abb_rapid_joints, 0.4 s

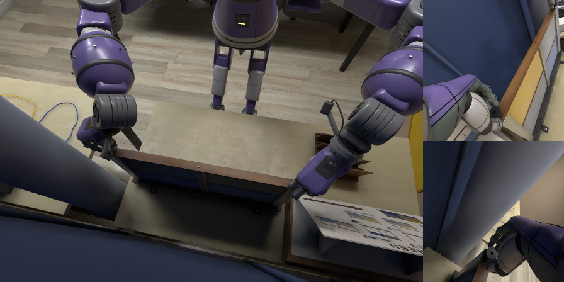R joints 122 28 -106 62 72 -104 120, 609 -293 1069, 0 0 -100, -1 -100 0, 21, tips 15 29 124, 24 66 125, 6 64 125, -10 43 56. L joints 122 51 -102 81 100 -51 -5, 611 229 1068, 0 0 -100, -84 55 0, 21, tips 15 -28 124, 24 -66 126, 6 -64 125, -11 -44 56. Torso joints 470. Base. Camera 799 63 1657, -40 -12 -91, -20 98 -4
T_ROB_R: MoveAbsJ [121.6,28.4,-106.0,62.3,71.6,-104.5,120.0], vmax, fine, tool0;
T_ROB_R: g_MoveTo 21.2;
T_ROB_R: Set_thumb [15.2,28.6,124.2];
T_ROB_R: Set_index [23.9,65.8,125.2];
T_ROB_R: Set_middle [6.2,63.8,125.3];
T_ROB_R: Set_ring [-10.1,43.4,55.8];
T_ROB_L: MoveAbsJ [121.6,50.8,-101.8,81.4,99.9,-50.7,-4.5], vmax, fine, tool0;
T_ROB_L: g_MoveTo 21.4;
T_ROB_L: Set_thumb [15.1,-28.4,124.3];
T_ROB_L: Set_index [23.9,-65.7,125.6];
T_ROB_L: Set_middle [5.9,-63.9,125.2];
T_ROB_L: Set_ring [-10.7,-43.5,55.5];
Set_torso [470.5];
Set_base [0.0,0.0,0.0];

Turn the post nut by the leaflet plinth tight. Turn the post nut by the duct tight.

T_ROB_R: MoveAbsJ [125.1,43.0,-107.4,85.2,64.0,-85.0,94.6], vmax, fine, tool0;
T_ROB_R: g_MoveTo 27.7;
T_ROB_R: Set_thumb [15.2,25.6,124.2];
T_ROB_R: Set_index [23.9,68.8,125.1];
T_ROB_R: Set_middle [6.2,67.9,125.3];
T_ROB_R: Set_ring [-10.1,42.4,58.8];
T_ROB_L: MoveAbsJ [127.5,48.0,-109.9,92.4,71.1,-58.0,55.1], vmax, fine, tool0;
T_ROB_L: g_MoveTo 27.4;
T_ROB_L: Set_thumb [15.1,-25.4,124.3];
T_ROB_L: Set_index [24.0,-68.4,125.6];
T_ROB_L: Set_middle [5.9,-68.0,125.2];
T_ROB_L: Set_ring [-10.7,-42.5,57.5];
Set_torso [471.7];
Set_base [0.0,-0.1,0.0];
